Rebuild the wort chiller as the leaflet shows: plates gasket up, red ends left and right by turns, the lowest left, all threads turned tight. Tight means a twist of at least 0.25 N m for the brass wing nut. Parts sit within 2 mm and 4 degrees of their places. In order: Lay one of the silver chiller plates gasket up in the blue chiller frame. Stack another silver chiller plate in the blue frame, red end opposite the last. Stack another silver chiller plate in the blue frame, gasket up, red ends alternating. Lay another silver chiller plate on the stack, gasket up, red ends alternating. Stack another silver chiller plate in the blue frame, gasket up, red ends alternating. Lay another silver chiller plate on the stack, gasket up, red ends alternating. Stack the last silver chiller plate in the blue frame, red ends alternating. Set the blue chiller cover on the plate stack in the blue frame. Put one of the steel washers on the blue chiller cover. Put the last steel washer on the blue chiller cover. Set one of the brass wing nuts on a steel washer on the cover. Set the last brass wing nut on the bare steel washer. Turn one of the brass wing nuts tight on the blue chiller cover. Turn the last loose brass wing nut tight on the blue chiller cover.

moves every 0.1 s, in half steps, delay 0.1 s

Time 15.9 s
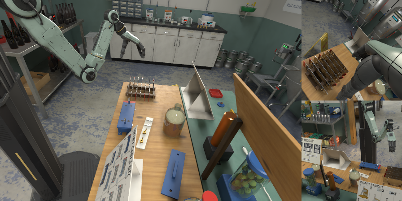C538 R475602500500600500594500534115t519487648i527625649m505626650r484626645e416612443

hold
Rm500498500
Ri497500500m500477498r500488501
Ri495500500m501448482r500451492
Ri493500499m502436455r502430465
Rm502455450r503442438
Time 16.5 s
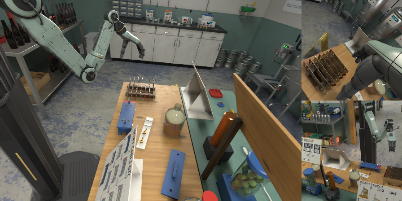C538 R475602500500600500594500534105t519487648i524625649m505597646r484605646e416612443

Rm502481466r503474446
Rm501496487
Rm500499493r500500492
Ri500501500m500500494
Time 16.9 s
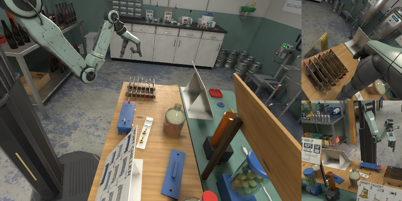C538 R475602500500600500594500534081t520487647i520621650m508552595r486548581e416612443

R498500501498500497500t500503501i500497500
R497500502496498493500t500507501i500493500
R496500505492498486500t500510501i500491500
R495498508485498479500t500511500i500491500
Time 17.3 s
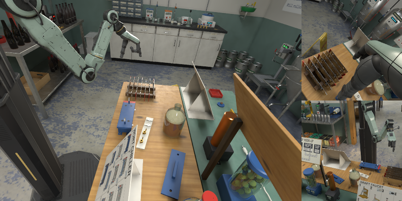C538 R475602500502600498594498535075t520490648i520617650m508552590r486548580e415613443

R493500511482496476500t500510500i500490500
R492500514480496472500t500510500i500495500
R491500512480496472500t500505500i500495500
R491500512479496473500t500504500i500496500
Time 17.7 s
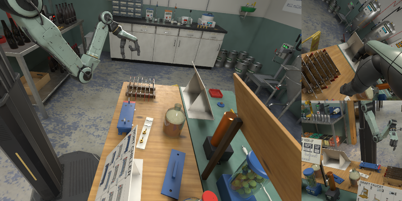C538 R475602502523596484591484539054t520505649i520605650m508552590r486548580e407614444

R493500511479496473500t500504500
R493500511479496473500t500504500
R491502512478496472500t500505500i500495500m500500499r500500499
R491502515479496471500t500501500i499500500m501500500
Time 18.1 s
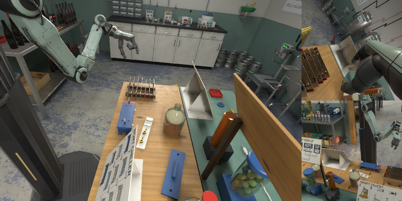C538 R474602503540587471586474544048t520509649i520601650m508552590r486548580e402616444

R491502515480494472500m500500501
R492502514480494475500m500500501
R494502513486496481500i500501500
R496502509492498486500
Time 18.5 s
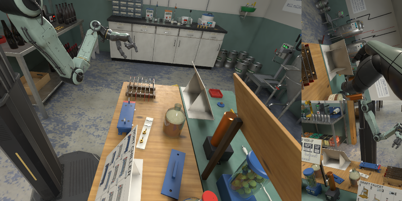C538 R473601506559571460578465552047t520511649i519601650m508552590r487548579e397617442

R499502506495498492500
hold
hold
hold
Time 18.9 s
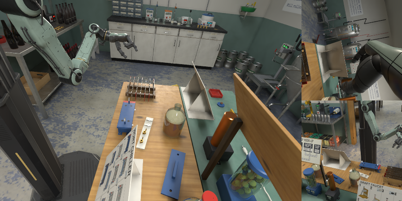C538 R472601508564565458574462555047t520511649i519601650m508552590r487548579e395618441

B500500499
B500500496
B499500491
B499500486
B499500481
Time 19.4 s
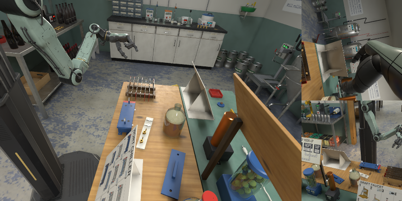C538 R474601506563565457575462554047t520511649i519601650m508552590r487548579e396618440

B499500477
R501500497 B498500473
B498500469
B498500465
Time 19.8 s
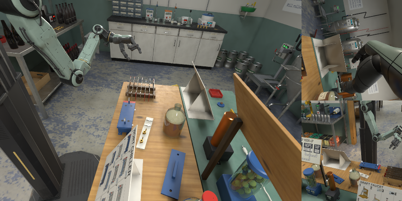C538 R481601497560565452579462548047t520511649i519601650m508552590r487548579e399618437

B498500462
R502500499 B498500458
B497500454
B497500451
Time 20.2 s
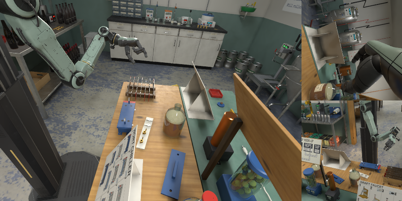C538 R491601484554565446584462539047t520511649i519601650m508552590r487548579e402618434

B497500448
B497500445
B497500442
B496500440
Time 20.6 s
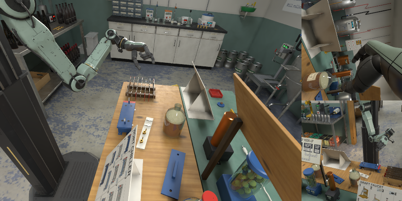C538 R503601459544565437590462523047t520511649i519601650m508552590r487548579e407618425

B496500437
R499498498500502500500 B496500435
B496500434
B496500433
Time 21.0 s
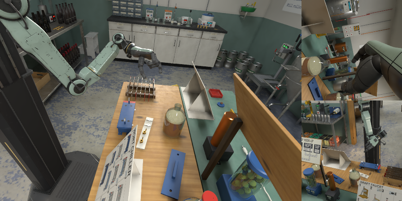C538 R511601431530565430592462504047t520511649i519601650m508552590r487548579e410618417

B496500432
R500500500 B496500432
B496500431
B496500430
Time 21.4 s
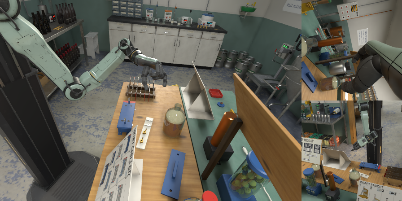C538 R513601403516565426592462487047t520511649i519601650m508552590r487548579e412618409

B496500430
B496500431
B496500431
B496500432
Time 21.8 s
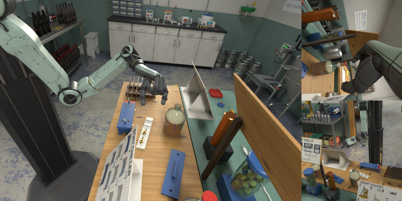C538 R509601371500565424587462467047t520511649i519601650m508552590r487548579e411618399

B496500433
B496500435
B496500437
B496500439
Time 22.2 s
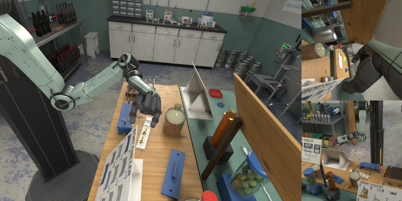C538 R499601342484565426578462450047t520511649i519601650m508552590r487548579e409618389

B496500441
B496500444
B497500447
B497500449
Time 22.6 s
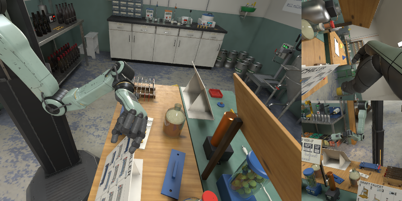C538 R485601318471565430567462437047t520511649i519601650m508552590r487548579e405618381

B497500452
R501500502 B497500456
B497500460
B498500464
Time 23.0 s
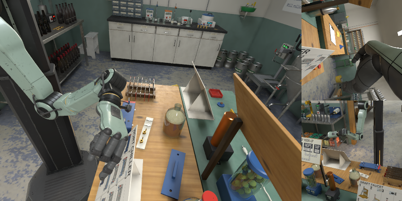C538 R469601299459565436556462426047t520511649i519601650m508552590r487548579e400618374

B498500468
B498500472
B498500476
B499500480
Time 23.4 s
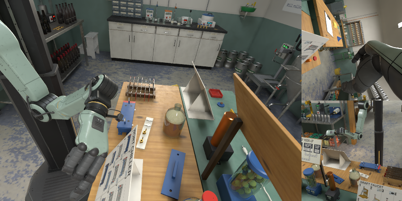C538 R459601291454565439549462422047t520511649i519601650m508552590r487548579e398618372

R501500502 B499500484
R503500501500498500500 B499500489
B500500494
B500500498
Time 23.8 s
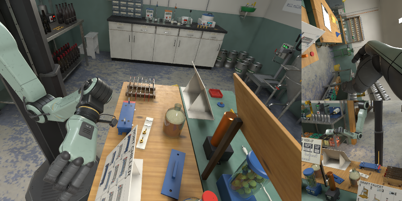C538 R454601286451565441546462420047t520511649i519601650m508552590r487548579e396618370

B496500500
B489500500
B483500499
B476500498
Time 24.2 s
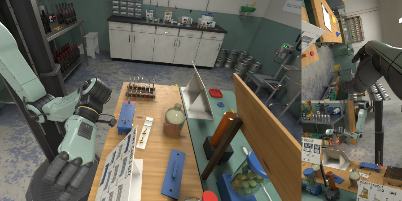C538 R453602288451565442546462420047t520511649i519601650m508552590r487548579e395618374

B470500497
B464500496
B458500496
B453500496
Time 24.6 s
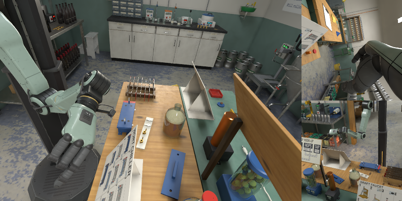C538 R449601302451565442545462419047t520511649i519601650m508552590r487548579e391618389

B449500496
B445500496
B442500496
B440500496
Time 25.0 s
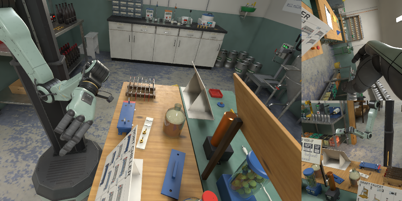C538 R443601321450565442545462419047t520511649i519601650m508552590r487548579e387618406

B439500496
B438500496
B437500496
B437500496
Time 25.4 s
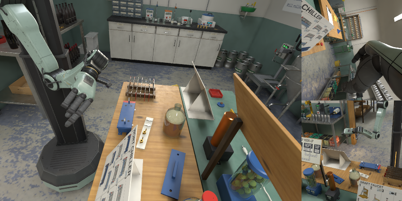C538 R436601347450565443544462419047t520511649i519601650m508552590r487548579e381618432

B439500496
B441500497
B445500497
B448500496
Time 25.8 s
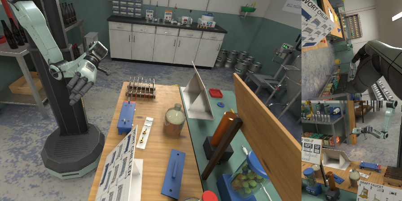C538 R428601376449565443543462418047t520511649i519601650m508552590r487548579e374618465

B452500497
B458500497
B463500498
B468500498
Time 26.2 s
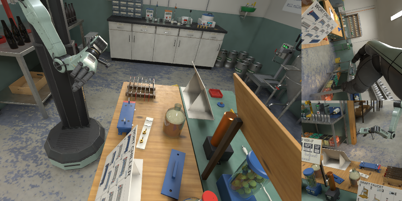C538 R424601393449565444542462418047t520511649i519601650m508552590r487548579e370618479

B474500498
B481500499
B488500500
B495500501
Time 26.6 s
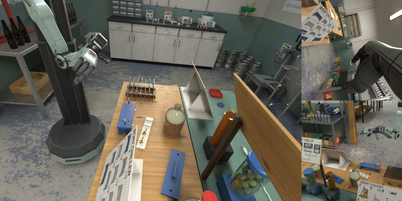C538 R421601404448565444542462418047t520511649i519601650m508552590r487548579e368618491

B500500504
B502500509
B502500516
B503500522
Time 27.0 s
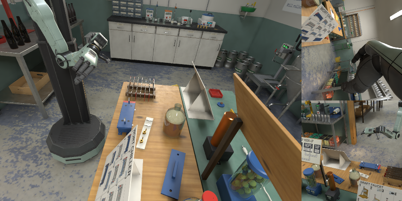C538 R422601405449565444542462418047t520511649i519601650m508552590r487548579e368618492

R500498504 B505500528
R501500502 B506501534
B506501539
B507501543
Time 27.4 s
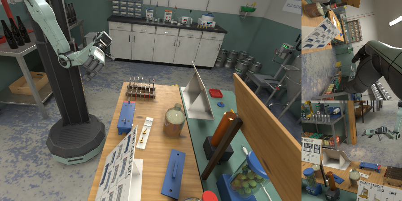C538 R434601413455565439550462422047t520511649i519601650m508552590r487548579e372618494

B508501547
B509501552
R501500502 B510501556
B510501559
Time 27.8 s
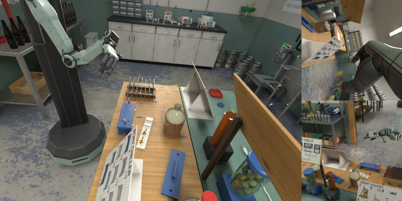C538 R449601425463565433560462430047t520511649i519601650m508552590r487548579e377618497

B510501561
B511501564
B511501566
B511501567
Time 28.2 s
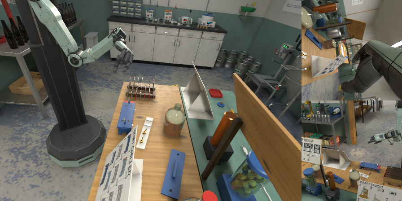C538 R470601448478565427574462444047t520511649i519601650m508552590r487548579e385618504

B511501567
B512501566
B512501566
B511501565
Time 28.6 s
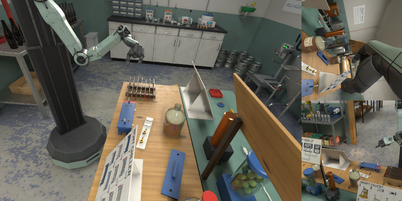C538 R483601471492565424583462459047t520511649i519601650m508552590r487548579e389618509

B510501563
B510501560
B509501557
B509501554
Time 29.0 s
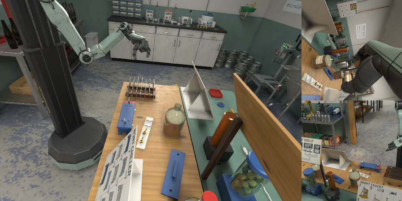C538 R492601498507565424589462476047t520511649i519601650m508552590r487548579e393618516

B508501550
B508501545
B507501540
B506501535
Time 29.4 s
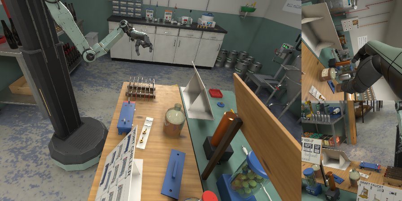C538 R496601520519565426592462490047t520511649i519601650m508552590r487548579e394618523

B505501530
R499500498 B504501524
R501500497 B502501517
B501501511
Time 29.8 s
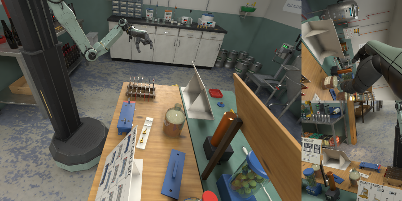C538 R497601534526565428592462499047t520511649i519601650m508552590r487548579e395618527

B501501506
hold
hold
R505510497499500503500t499501500i500499500 B500500500
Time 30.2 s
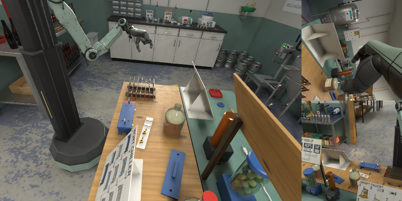C538 R497601536527565429592462501047t520511649i519601650m508552590r487548579e395618527

R508522495499502506500t499505500i500496500
R514538489497502511500t500508500i501492500
R521552485497502514500t500510500i500490500
R525562484497502514500t500511500i500489500
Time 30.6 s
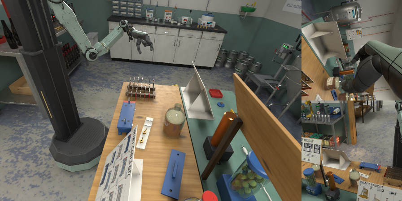C538 R498606535523565428594466500041t519515649i519597650m508552590r487548579e396618527

R525564484496502512500t500510500i500489500
R525564484497500511500t500510500i501489500
R525564484499500510500t500510500i501489500
R524564482498500508500t500510500
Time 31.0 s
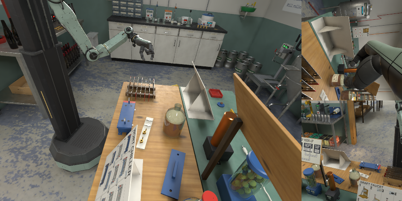C538 R504622531515565425597477499019t519529649i520582650m508552590r487548579e399617525

R524564482498500508500t500509500i500494500
R524566482500500507500t500504500i500496500
R525566484500500507500i500498500
R524566482498500508500t501505499i501494499m500500498r500500499
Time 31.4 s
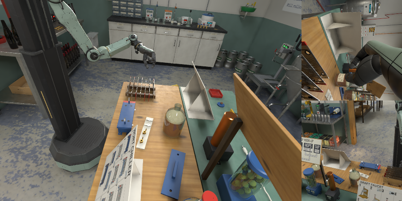C538 R509635527510564424598483499006t519538649i521574650m508552590r487548579e401617524

R525564484498500508500t500501500i500499500m500500499r500500501
R525564484499500510500r500500501
R525566484500500512500m500500501
R524562485500500512500
